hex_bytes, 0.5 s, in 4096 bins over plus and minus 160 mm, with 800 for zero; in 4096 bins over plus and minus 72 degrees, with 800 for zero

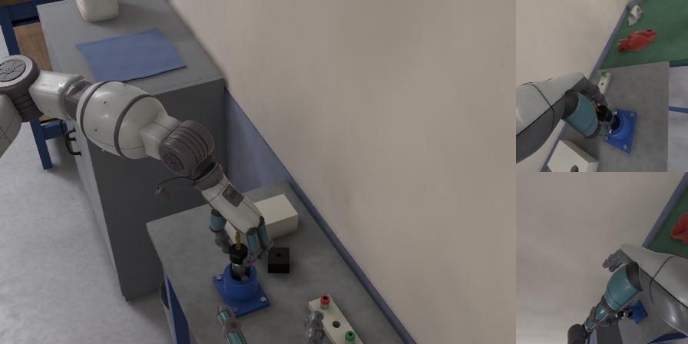R 19 762 541, -11 -17 98, 92 36 16, 119, tips 21 -14 152, 30 130 154, 6 130 155. L -42 982 872, 0 100 1, -91 0 41, 32, tips 21 -32 153, 34 -85 155, 9 -84 154. Base. Camera 1123, 0 66 75, 100 0 0

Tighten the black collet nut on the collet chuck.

8008008008008008000008008008008008008008008008007F98018038067FE99DD9F800800800800800800800800800800800800
